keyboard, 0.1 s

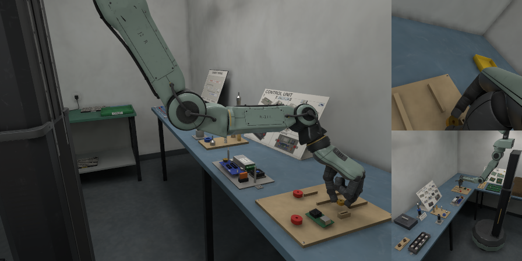R 404 412 652, 0 100 0, 75 0 -67, 6, tips 20 37 149, 21 72 150, 8 53 78, -14 50 69. Base. Camera 1255, -1 27 96, 100 5 0

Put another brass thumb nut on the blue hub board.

> a8 r6 w8 q1 x6
